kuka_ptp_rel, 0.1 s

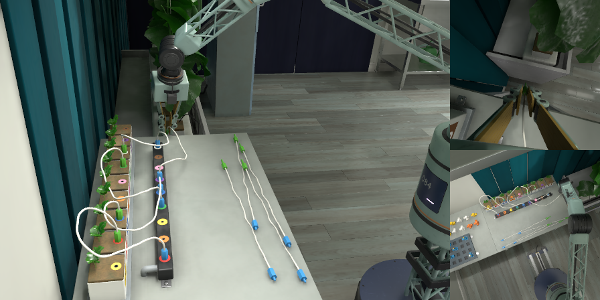R joints 22 61 69 -22 42 -102, 960 -457 838, 6 -29 -96, -99 -11 -3, 14. Torso joints 133. Base. Camera 1007 1041 1583, -16 -86 -49, -99 16 4

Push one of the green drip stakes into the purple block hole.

PTP_REL {A1 -0.08, A2 -0.53, A3 -1.94, A4 2.61, A5 3.55, A6 1.53}
GRIP(0.0)
